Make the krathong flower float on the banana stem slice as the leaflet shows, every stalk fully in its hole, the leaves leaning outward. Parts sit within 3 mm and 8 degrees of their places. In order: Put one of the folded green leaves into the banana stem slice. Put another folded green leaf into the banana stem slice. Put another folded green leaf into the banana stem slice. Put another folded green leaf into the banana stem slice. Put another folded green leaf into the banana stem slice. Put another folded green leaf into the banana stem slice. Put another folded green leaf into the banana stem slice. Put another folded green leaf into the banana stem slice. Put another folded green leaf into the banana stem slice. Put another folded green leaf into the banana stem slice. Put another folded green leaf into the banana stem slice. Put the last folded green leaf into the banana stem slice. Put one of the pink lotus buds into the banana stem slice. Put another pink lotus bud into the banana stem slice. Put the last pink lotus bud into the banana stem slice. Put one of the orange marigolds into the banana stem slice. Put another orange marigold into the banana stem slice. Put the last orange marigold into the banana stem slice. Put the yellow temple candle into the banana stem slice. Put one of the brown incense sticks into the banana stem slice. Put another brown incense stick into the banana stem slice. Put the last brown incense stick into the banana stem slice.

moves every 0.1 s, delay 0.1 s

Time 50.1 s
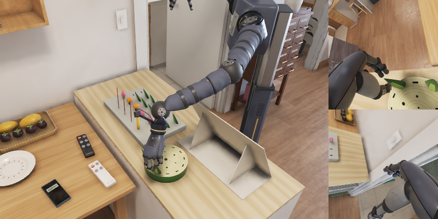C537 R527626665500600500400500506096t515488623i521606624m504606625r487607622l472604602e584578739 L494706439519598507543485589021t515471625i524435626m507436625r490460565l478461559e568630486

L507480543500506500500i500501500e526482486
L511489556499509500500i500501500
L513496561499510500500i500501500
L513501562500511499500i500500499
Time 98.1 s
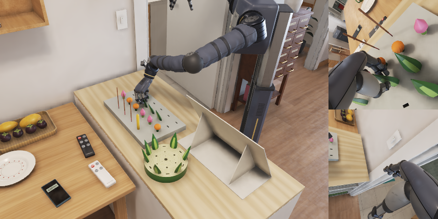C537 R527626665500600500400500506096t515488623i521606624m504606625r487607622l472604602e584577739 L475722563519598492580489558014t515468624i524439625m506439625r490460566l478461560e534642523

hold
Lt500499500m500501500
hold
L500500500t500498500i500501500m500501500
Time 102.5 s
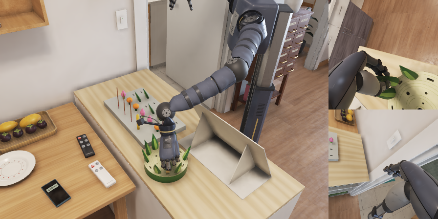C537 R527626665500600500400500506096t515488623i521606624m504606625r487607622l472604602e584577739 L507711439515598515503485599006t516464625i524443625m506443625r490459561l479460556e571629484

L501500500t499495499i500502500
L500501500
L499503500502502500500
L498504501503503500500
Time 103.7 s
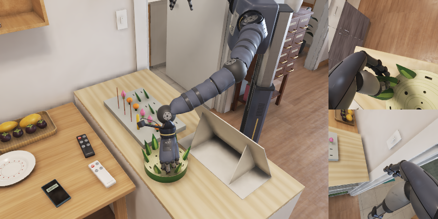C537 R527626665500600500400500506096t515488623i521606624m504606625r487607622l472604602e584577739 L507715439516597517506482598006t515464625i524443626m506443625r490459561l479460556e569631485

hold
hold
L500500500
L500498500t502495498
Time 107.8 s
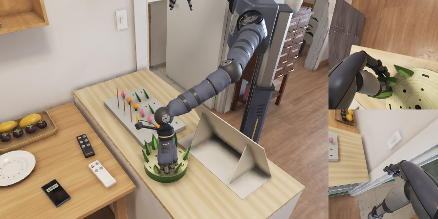C537 R527626665500600500400500506096t515488623i521606624m504606625r487607622l472604602e584577739 L507715439519595524506475596006t515465625i524444626m507443625r490459561l479460556e566633488

L501503500
L501503500
L500504500
L500503500
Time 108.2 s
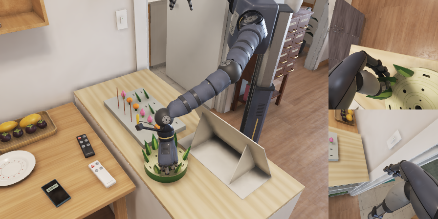C537 R527626665500600500400500506096t515488623i521606624m504606625r487607622l472604602e584577739 L507717439519595524507475596006t515465625i524444626m507443625r490459561l479460556e565634488

L500502500
hold
hold
hold
L500504500
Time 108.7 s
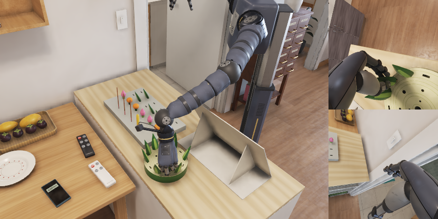C537 R527626665500600500400500506096t515488623i521606624m504606625r487607622l472604602e584577739 L507717439519595524507475596006t515465625i524444626m507443625r490459561l479460556e565634488

L500509500
L500511501
L500509500
L500505500
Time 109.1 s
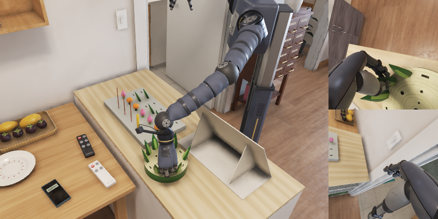C537 R527626665500600500400500506096t515488623i521606624m504606625r487607622l472604602e584577739 L507721439519595524507475596006t515465625i524444626m507443625r490459561l479460556e563636490

hold
hold
hold
Lt501496499i500501500
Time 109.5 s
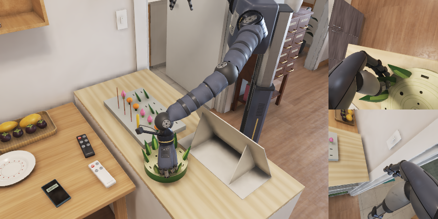C537 R527626665500600500400500506096t515488623i521606624m504606625r487607622l472604602e584577739 L507721439519595524507475597006t516465625i524444626m507443625r490459561l479460556e563637490

L501500500t500499500m500501500
L501499500t500501500i500499500m500499500
L500498500t500502500i500498500m500498500
L500493498t500503500i500496500m500496500
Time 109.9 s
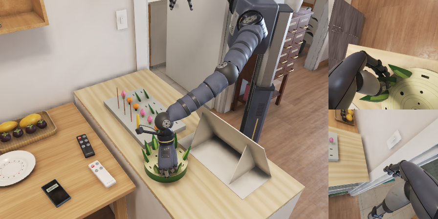C537 R527626665500600500400500506096t515488623i521606624m504606625r487607622l472604602e584577739 L507721439519595524507475597009t516466625i524443626m507442625r490459561l479460556e563636490

L501487496t500504500i500495500m500495500
L501480495t500505500i500494500m500495500r500500502l500500502
L501475494
L500467495t500501499r500501503l500501502
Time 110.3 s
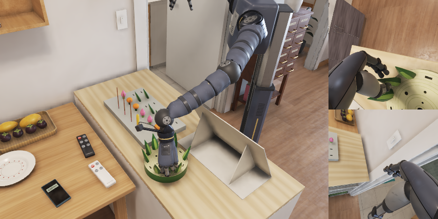C537 R527626665500600500400500506096t515488623i521606624m504606625r487607622l472604602e584577739 L507713437519595524507475597020t516471625i524436626m507436625r490459563l479460557e566633488

L498462500r500500502l500500502e511479492
L493468521500502500500r500500502e512480490
L488478544500505500500t499500500l500500501e514485491
L485488559499508500500e511491494
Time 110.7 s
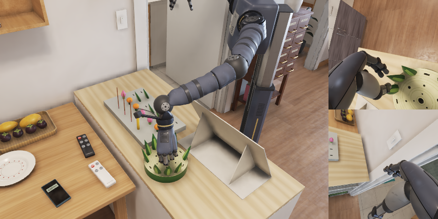C537 R527626665500600500400500506096t515488623i521606624m504606625r487607622l472604602e584578739 L504700445519595523510475596020t515471624i524435626m507436625r490459565l479460559e571625484

L484495564498510500500
L484500565498512500500
L483501565499512500500
L484501565499512500500
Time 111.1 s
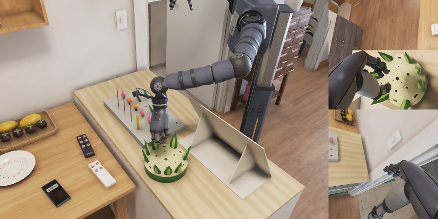C537 R527626665500600500400500506096t515488623i521606624m504606625r487607622l472604602e584577739 L497699472522596516526478594020t515471624i524435626m507436625r490459566l478461559e571624484

L484500565498512501500
L484500565498513501500e479501511
L484501565499513500500e473500515
L484500564499512500500
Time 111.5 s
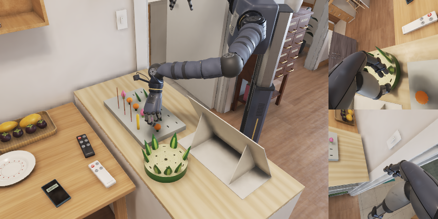C537 R527626665500600500400500506096t515488623i521606624m504606625r487607622l472604602e584577739 L490699500523597509543482588020t515471624i524435626m507436625r490459566l478461559e562625488

L484500564499512501500
L484501565499512501500
L484501565498512501500
L484500564498512502500e468505531
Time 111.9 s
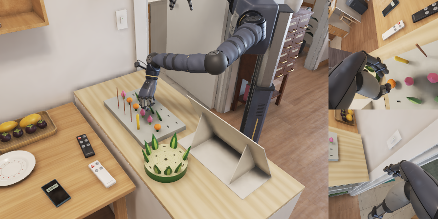C537 R527626665500600500400500506096t515488623i521606624m504606625r487607622l472604602e584577739 L483699527523597502558484580020t515471624i524435626m507436625r490459566l478461559e549628498

L484500565499513502500e469503533
L485500564499513501500e470502536
L485501564499512501500
L486502562499511502500
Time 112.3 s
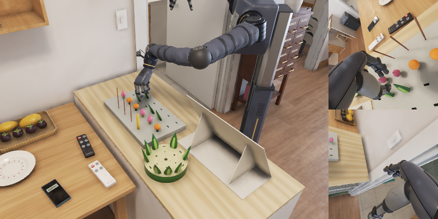C537 R527626665500600500400500506096t515488623i521606624m504606625r487607622l472604602e584577739 L476699555521598496572487568020t515471624i524435626m507436625r490459566l478461559e536630514

L488504559499510502500
L490508553499507501500
L494513545500505501500e486507537
L499518532500503501500
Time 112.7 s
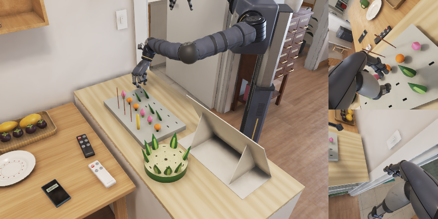C537 R527626665500600500400500506096t515488623i521606624m504606625r487607622l472604602e584577739 L472703578519598492580489559020t515471624i524435626m507436625r490459566l478461559e528633532

L502520519
L503515508
hold
hold
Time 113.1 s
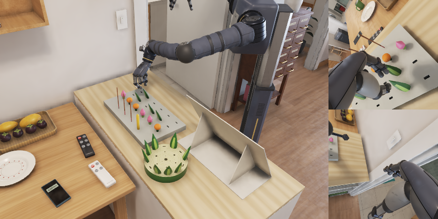C537 R527626665500600500400500506096t515488623i521606624m504606625r487607622l472604602e584577739 L472709583518598492580490558020t515471624i524435626m507436625r490459566l478461559e527636536

hold
hold
hold
L502507501t500497499i499503499m499501499
L504515502t501489497i499507498m499505498r500500499l500500499
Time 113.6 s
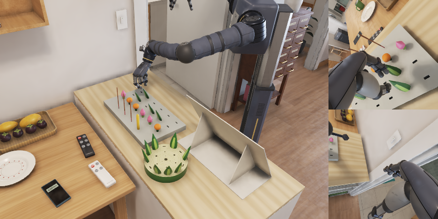C537 R527626665500600500400500506096t515488623i521606624m504606625r487607622l472604602e584577739 L473710583518598492581490558019t515470624i524436626m507436625r490459566l478461559e527637536

L506520504t501496499i500503499m500502499r500500501l501500500
L506520505t501489497i499506499m500505499r500500498l501500499
L506519504t502482493i499509497m500508497r500500497l501500497
L505516503t502479491i498511496m499510496
